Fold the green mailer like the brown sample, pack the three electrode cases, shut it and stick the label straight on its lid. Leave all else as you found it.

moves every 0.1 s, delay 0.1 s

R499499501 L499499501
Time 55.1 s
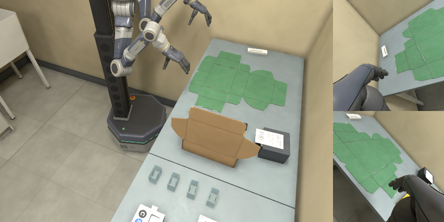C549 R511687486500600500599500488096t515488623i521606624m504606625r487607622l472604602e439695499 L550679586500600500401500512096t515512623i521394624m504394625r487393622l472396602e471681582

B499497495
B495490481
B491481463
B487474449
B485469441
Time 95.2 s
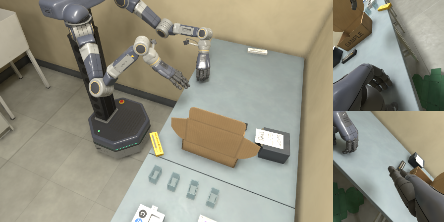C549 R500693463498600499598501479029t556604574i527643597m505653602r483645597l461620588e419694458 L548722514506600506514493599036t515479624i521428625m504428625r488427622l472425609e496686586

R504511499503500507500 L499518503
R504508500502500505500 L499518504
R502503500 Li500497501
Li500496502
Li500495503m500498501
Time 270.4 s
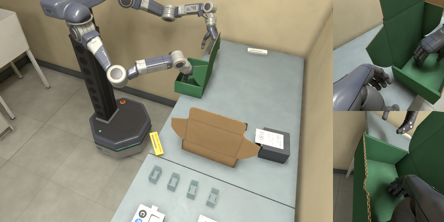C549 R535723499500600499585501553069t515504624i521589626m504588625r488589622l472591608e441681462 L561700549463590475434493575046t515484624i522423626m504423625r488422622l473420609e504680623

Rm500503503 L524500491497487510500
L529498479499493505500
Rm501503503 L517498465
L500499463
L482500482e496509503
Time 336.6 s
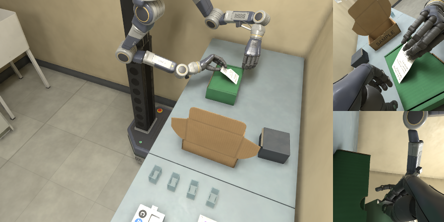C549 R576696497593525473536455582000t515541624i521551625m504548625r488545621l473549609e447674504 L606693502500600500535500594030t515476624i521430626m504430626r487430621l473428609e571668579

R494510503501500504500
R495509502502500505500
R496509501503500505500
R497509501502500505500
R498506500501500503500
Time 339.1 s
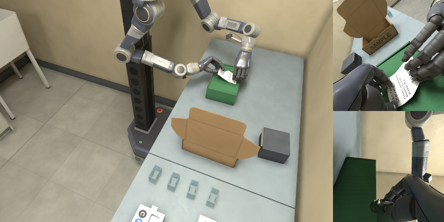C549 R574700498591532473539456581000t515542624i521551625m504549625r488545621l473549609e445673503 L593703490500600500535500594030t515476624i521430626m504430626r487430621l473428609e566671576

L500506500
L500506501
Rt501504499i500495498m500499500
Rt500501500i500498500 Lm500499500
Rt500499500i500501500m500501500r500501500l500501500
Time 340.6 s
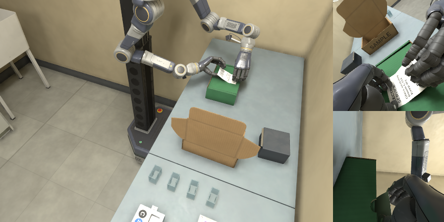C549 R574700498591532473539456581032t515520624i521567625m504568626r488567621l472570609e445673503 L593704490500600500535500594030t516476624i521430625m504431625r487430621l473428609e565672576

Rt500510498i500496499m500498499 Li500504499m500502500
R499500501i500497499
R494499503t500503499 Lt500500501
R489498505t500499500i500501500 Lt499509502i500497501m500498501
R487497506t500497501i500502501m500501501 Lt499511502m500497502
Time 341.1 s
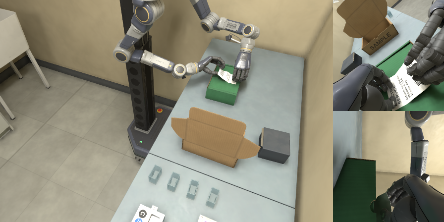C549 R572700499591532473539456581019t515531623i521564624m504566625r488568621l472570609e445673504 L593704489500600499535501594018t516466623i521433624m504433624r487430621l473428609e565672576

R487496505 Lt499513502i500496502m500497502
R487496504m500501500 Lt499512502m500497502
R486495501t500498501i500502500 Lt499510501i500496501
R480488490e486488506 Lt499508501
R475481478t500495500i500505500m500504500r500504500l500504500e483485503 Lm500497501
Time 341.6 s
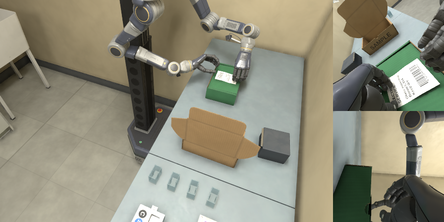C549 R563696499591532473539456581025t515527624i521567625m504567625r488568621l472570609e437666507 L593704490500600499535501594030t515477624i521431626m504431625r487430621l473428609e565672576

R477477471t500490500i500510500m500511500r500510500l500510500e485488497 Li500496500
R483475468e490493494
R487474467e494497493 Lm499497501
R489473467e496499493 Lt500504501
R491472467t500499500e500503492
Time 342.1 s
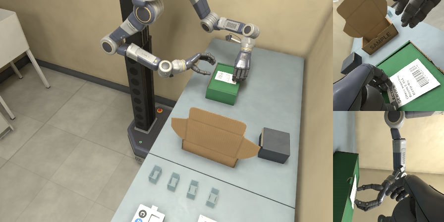C549 R554684483591532474539456581045t515517624i521577625m504578625r488578621l472579609e431662505 L593704490500600500535500594033t515478624i521429625m504431625r487430621l473428609e565672576

R494474469e503506491 Lt500503501i501500501
R497484481 Lm500496501
hold
R500499501 Lt500502500i500501500
hold
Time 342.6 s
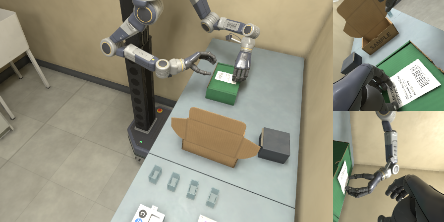C549 R552675472591532473539456581046t515517624i521577625m504578625r488578621l472580609e432664502 L593704490500600500535500594034t515478625i522429626m504429625r487430621l473428609e566672576

L499505502t499501500m500499501
L500501502i500501499
L498496503t499500500i500502499m501499501
L487496505t500499500m501500501
L477498506t500498499m500502499
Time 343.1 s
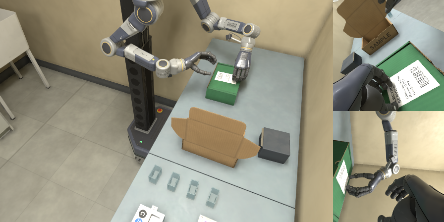C549 R553675472591532473539456581046t515517624i521577625m504578625r488578621l472580609e432664502 L592703490500600500535500594034t514479625i521431625m504428626r487430621l473428609e566672576

L482504505
L493509502t500498500
L499507500
hold
L500501501
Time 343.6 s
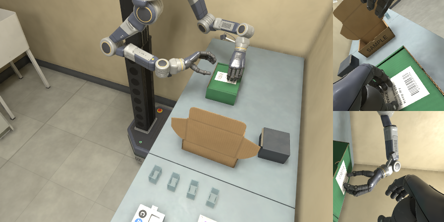C549 R552675472591532473539456581046t515517624i521577625m504578625r488578621l472580609e432663502 L586704491500600500535500594031t515477624i521431625m504430625r487430621l473428609e561674578

L498496502t500499500
L487495506
L476498511
L481504509
L493509503
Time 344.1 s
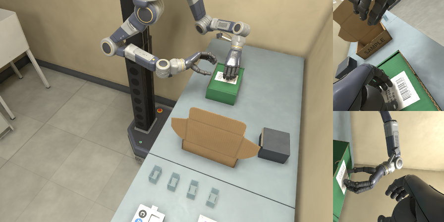C549 R552675472591532473539456581046t515517624i521577625m504578625r488578621l472580609e431664502 L580704494500600500535500594030t515475624i521431625m504430625r487430621l473428609e557677579

L499507500
hold
L501500500
L498496502
L488495506
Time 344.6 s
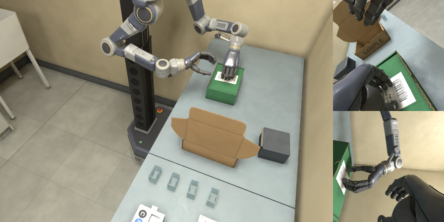C549 R552675472591532473539456581046t515517624i521577625m504578625r488578621l472580609e432664502 L579704494500600501535499594030t515476624i521431625m504430625r487430621l473428609e555678580

L477498510
L482504509
L493509504
L499507501
L500503500t500505500i500495500m500495500r500496500l500495500
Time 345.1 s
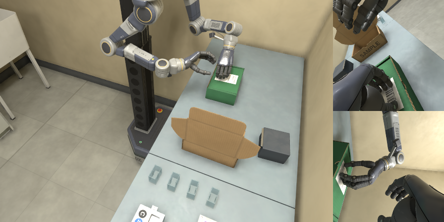C549 R552675472591532473539456581046t515517624i521577625m504578625r488578621l472580609e432664502 L572705497500600500535500594030t515476624i521431625m504430625r487430621l473428609e549680582

L501487501t500511500i500491500m500489500r500491500l500491500
R500500500 L502468503t500508500i500496500m500493500r500496500l500496500e518493498
L504459511t500510500i500491500m500491500r500491500l500493500
L507462520t500512500i500487500m500488500r500487500l500489500
L511467527
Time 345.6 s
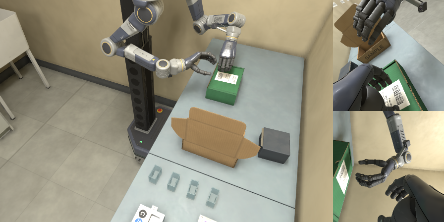C549 R552675472591532473539456581046t515517624i521577625m504578625r488578621l472580609e432664502 L574691500500600500535500594052t515487624i521421625m504419625r487420621l473419610e554678582

L513471532m500494500
L514475534l500498499
L514480533
L509489521
L502497507
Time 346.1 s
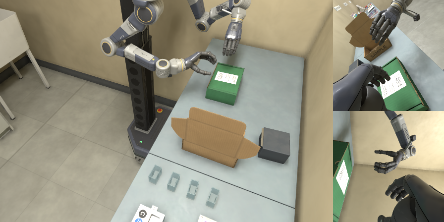C549 R552675472591532473539456581046t515517624i521577625m504578625r488578621l472580609e432664502 L581678517500600500535500594070t515496624i521411625m504411625r487411621l473412610e558676586

Ll499496499
hold
hold
hold
hold
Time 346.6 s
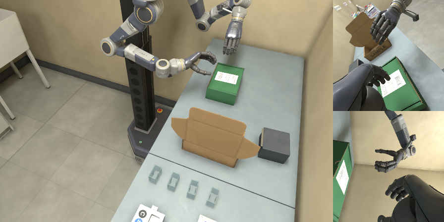C549 R552675472591532473539456581046t515517624i521577625m504578625r488578621l472580609e432664502 L581678518500600500535500594070t515496624i521411625m504411625r487411621l473409608e559676587

hold
hold
hold
hold
hold
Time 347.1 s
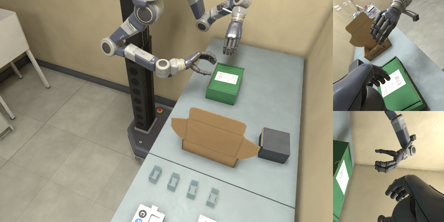C549 R552675472591532473539456581046t515517624i521577625m504578625r488578621l472580609e432664502 L581678518500600500535500594070t515496624i521411625m504411625r487411621l472408608e559676587

hold
hold
hold
hold
hold
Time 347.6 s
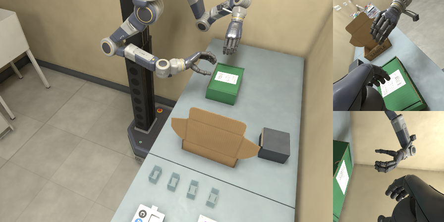C549 R552675472591532473539456581046t515517624i521577625m504578625r488578621l472580609e432664502 L581678518500600500535500594070t515496624i521411625m504411625r487411621l472408608e559676587

done
